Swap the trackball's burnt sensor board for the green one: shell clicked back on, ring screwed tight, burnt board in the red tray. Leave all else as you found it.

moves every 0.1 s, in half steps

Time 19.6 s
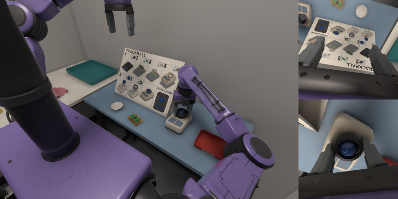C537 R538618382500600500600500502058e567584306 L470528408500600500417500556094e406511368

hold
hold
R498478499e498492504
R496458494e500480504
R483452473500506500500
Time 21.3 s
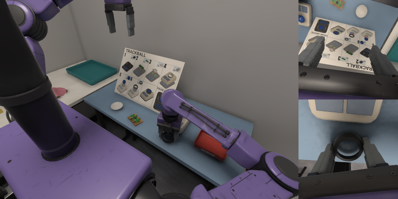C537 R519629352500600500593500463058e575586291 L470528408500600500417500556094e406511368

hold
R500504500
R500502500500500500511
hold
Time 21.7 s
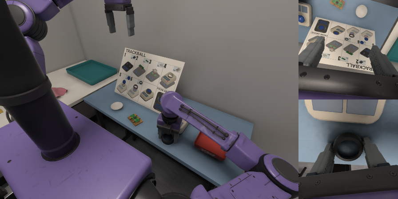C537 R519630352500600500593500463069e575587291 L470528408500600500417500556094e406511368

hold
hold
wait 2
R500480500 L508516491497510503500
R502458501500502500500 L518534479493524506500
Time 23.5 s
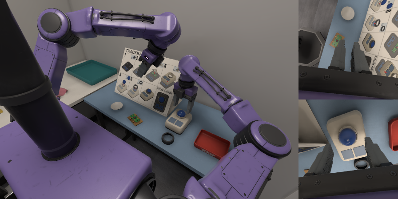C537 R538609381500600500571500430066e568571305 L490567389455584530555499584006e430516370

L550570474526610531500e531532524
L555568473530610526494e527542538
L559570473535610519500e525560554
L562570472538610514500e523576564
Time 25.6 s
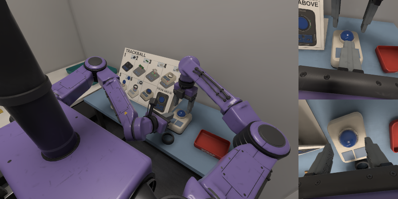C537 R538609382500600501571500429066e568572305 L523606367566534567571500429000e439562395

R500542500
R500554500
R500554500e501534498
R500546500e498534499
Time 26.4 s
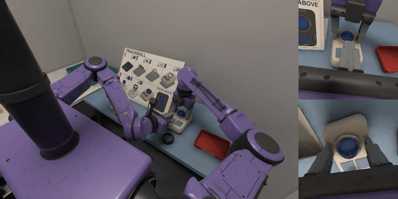C537 R538620382500600501571500430066e568579305 L523606367566534567571500429000e440561395

hold
R500500500498500499473
hold
hold
R500500500500500500500
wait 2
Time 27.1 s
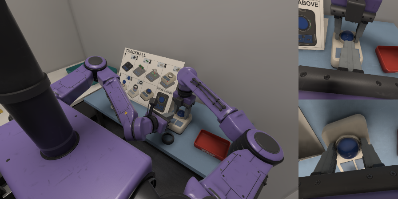C537 R538620382500600500571500429050e568579305 L523606367566534567571500429000e440561395

L513502514
L528504531
L546506550e495496502
L554508558e498496499
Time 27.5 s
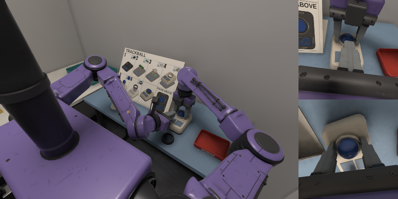C537 R538620382500600500571500429050e568579305 L526606370566534567571500430000e439560395

L557508559
L554506556e503502499
L542504544e503502499
L530504532
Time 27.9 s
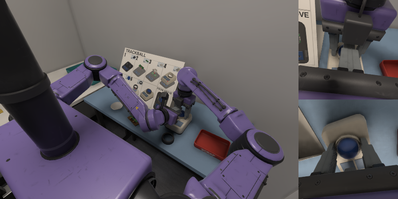C537 R538620382500600500571500429050e568579305 L535608380566534567571500430000e440560395

L519504521
L513502514
L509504508
L507508505
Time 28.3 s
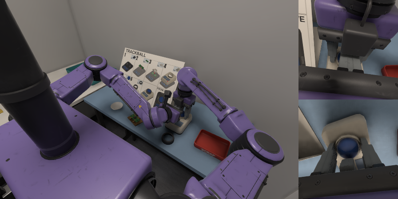C537 R538620382500600500571500429050e568579305 L538608383566534567571500430000e440560394

L503512503
L502514501
hold
hold
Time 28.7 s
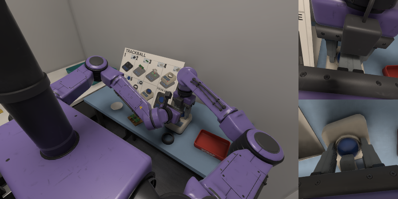C537 R538620382500600500571500429050e568579305 L539610383566534567571500429000e440561394

L498506499
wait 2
R500494500
R500490500
R500486500
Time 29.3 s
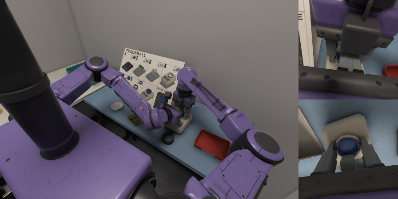C537 R538620382500600500571500429050e568579305 L539610383567533567571500429000e441561394

R500482500
R500480500
R500488500
R502490501
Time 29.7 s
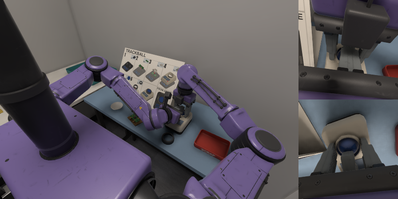C537 R538617382500600500571500429050e568577305 L539610383567533567571500429000e441561394

R500492500
R500494500
hold
hold
hold
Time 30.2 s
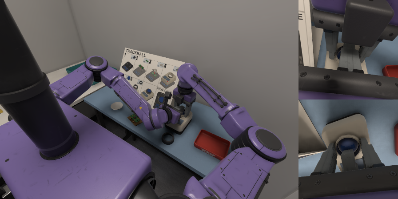C537 R538616382500600500571500429050e568576305 L539610383567533567571500429000e441561394

L488498488
L472490473e492500503
L451482451e490498504
R500494500 L435474433e489498506
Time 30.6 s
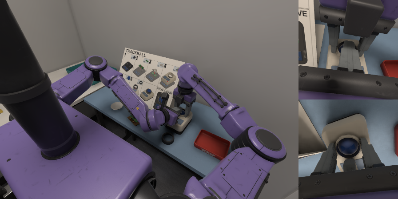C537 R538617382500600500571500429050e568576305 L534608378566534566571500429000e440561395

R500476500 L423474421e498500499
R500454500 L420478418e503502499
R500432500 L428484428e509504495
R505418498500504500500 L445488446499498502500e508504497
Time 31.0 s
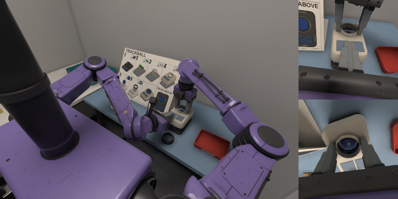C537 R538610382500600500571500429050e568573305 L522605366566534566571500429000e439561395

R534420493500524500500 L477494477491498511500e497500503
R569432486500548500500 L509500510479500524528
R604460479500576500500e528462455 L536508537457500545500e466490514
R624486475499596502500e532476446 L552512552438502563537e469494513
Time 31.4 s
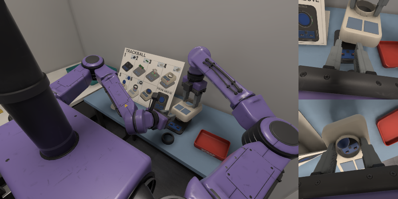C537 R548600380500600500550500414050e570565302 L523606368559552562571502430043e437560396

R631508473499610502500e532488446 L555510554424502576500e490500504
R629522472500616500500e528492449 L554506551415504581500e521504492
R622532474500616500500e523498456 L550502545416504579500e551504476
R613540474500612500500e519502460 L547500542420506575500e580508460
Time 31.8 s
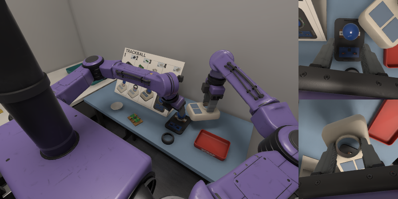C537 R568603376500600500491500400050e575563294 L532607376527591530570503429055e439560395

R605556478500608500500e517510466 L543502538432506562500
R601574478498604499500e514518473 L539504536447504549503
R581584483498588499500e510526481 L528506527465502531500
R557582488501568498500e509528484
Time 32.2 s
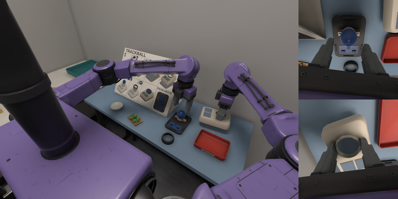C537 R583614372499600500440499420050e577565289 L538608382501600502568501427058e452562387

R531566494501542498500e505526487 L506502507493500506500
R512550497501522498500 L499500502
R503530499
R501516498
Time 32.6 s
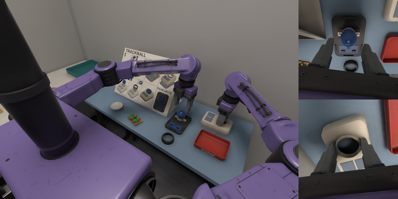C537 R586622372500600500430500429050e578569288 L538608382500600501568500426058e454562385

hold
R500500500500500500512
hold
hold
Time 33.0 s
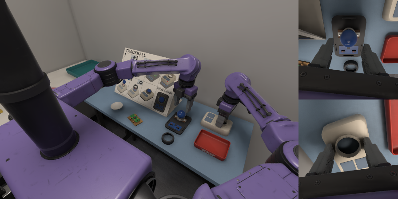C537 R586623372500600500430500429062e578569288 L538608382500600501568500427058e454562385

R500500500
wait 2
R498486499 L500516500
R501470498 L501534498
R508438497 L501550498
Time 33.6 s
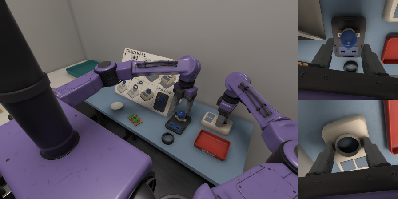C537 R586622372500600500430500429062e578569288 L538609382500600501568500427058e454563385

R519416491 L501554498
R542406479e500462489 L500550500
R559410469e503472484 L500540500
R564426467 L500524500
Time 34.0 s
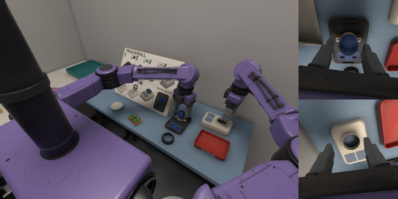C537 R589610370500600500430500429062e578563287 L538617382500600501568501427058e454567386

R553444473
R534466482
hold
hold
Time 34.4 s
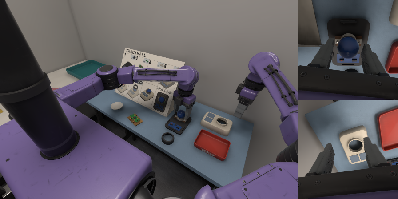C537 R597601366500600500430500429062e578561285 L538619382500600501568500427058e454567386

L500500500500500500481
hold
hold
hold
hold
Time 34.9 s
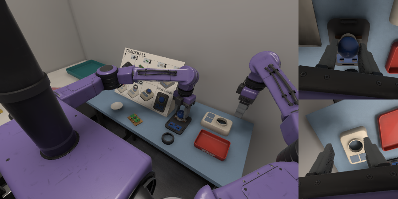C537 R598601366500600500430500429062e578561285 L538619382500600501568501427043e454567386

R500500500
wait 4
L500492500
L496482500
L476466501
L450456500e456480531
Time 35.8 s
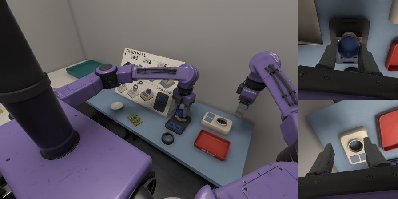C537 R598601366500600500430500429062e578561285 L537616382500600501568500427043e453566386

L416454503
L388458507
L370468510497500501500
L362476513e371486554
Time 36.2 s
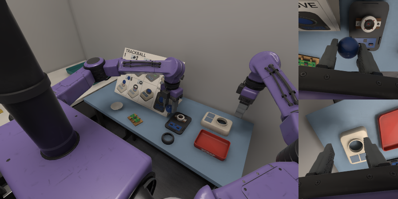C537 R598601366500600500430500429062e578561285 L523611383501600501568500427043e440562395

L358484516e368490544
L359488520e370498534
L358492526e363498524
L360494532e366504514
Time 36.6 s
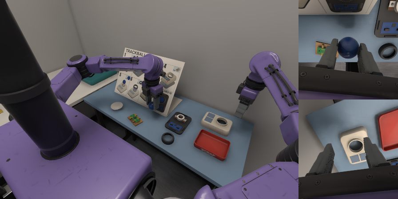C537 R598601366500600500430500429062e578561285 L499608387501600501568500427043e419561401

L362496537e363506505
L365498542e367514495
L367502547
L367504552
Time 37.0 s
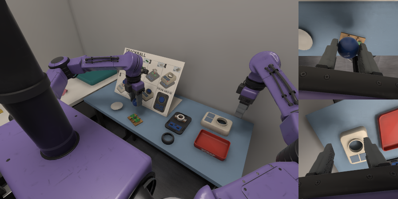C537 R598601366500600500430500429062e578561285 L480608392501600500568500427043e397563402

L369508557
L372512561
L379518564
L389522561
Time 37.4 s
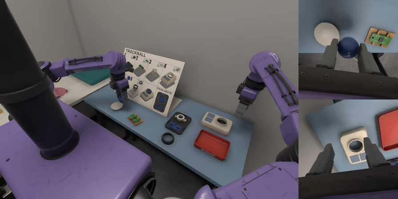C537 R598601366500600500430500429062e578561285 L459610403501600500568500427043e377566396

L411528551
L436530538
L463524521
hold
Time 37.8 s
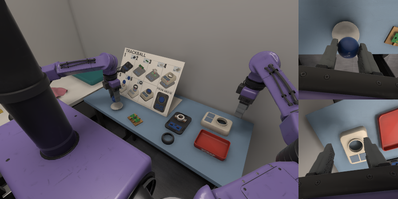C537 R598601366500600500430500429062e578561285 L449614409500600500568500427043e367568391

L494504504
hold
hold
L500516504
L501534509
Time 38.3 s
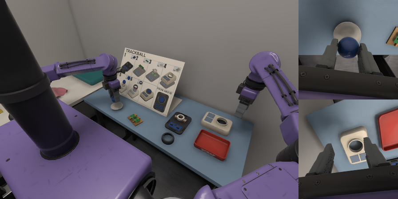C537 R598601366500600500430500429062e578561285 L448615409500600500568500427043e367569390

L501548509e501518503
L499552506e500518500
L500544504e497516501
L499534502e498510499
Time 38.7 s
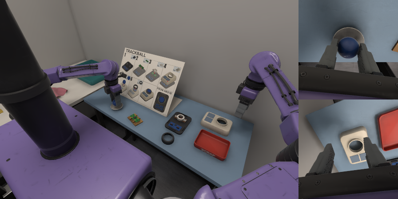C537 R598601366500600500430500429062e578561285 L448623410500600500568500427043e367571390

L500520500e498506499
L501510498500500500511e498504499
hold
hold
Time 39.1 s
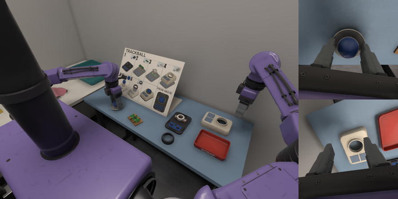C537 R598601366500600500430500429062e578561285 L448625410500600500568500427054e367572390

L500500500
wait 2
R481504505 L500476500
R458508512500498500497 L498452499
R423512522500496500500 L499424497
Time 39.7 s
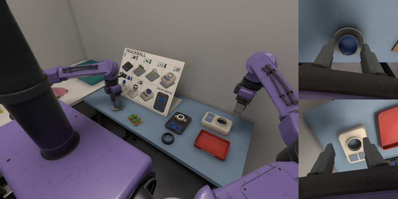C537 R594602367500600500430500428059e578561285 L448621410500600500568500427054e367571390

R397514528500494500497 L496410494
R376514532500492500500e493498517 L494406489
R365514536500492500496e488498528 L490408483
R361512536499490502500e484498537 L490424483
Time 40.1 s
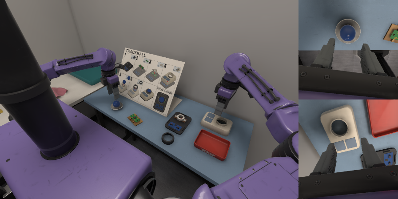C537 R576604372501600500433501426052e577560288 L447607409500600500568500427054e367567390

R360514538499490502500e479496543 L491442485
R358516537499490502500e475496548 L495464491
R360520538501490503500e473500554
R366526534502490501500e470502555
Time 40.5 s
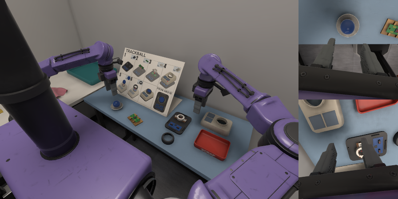C537 R554606378500600500437500422052e573559295 L446601407500600500568500427054e367565390

R376534532e468504554
R403542524500494500500e473510543
R435546516e482520532
R466534509e490516518
